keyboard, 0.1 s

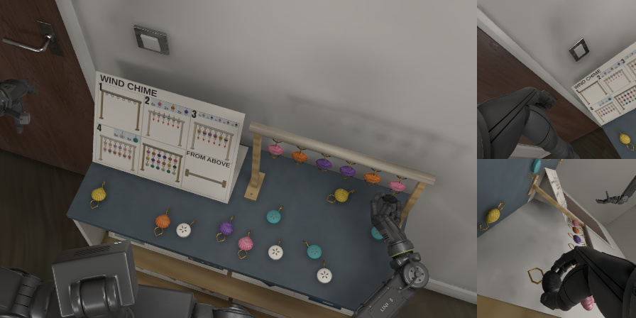R 388 1516 636, 32 1 95, -91 -28 31, 36, tips 14 14 105, 20 63 106, 5 62 105, -8 35 47, -18 35 43. L -467 1218 726, 0 100 0, -15 0 -99, 81, tips 13 10 103, 18 -89 104, 3 -90 105, -11 -90 102, -24 -88 86. Base. Camera 2455, 0 90 44, 100 0 0

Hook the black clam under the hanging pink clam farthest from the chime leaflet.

R> z3 thumb 0 -2 0
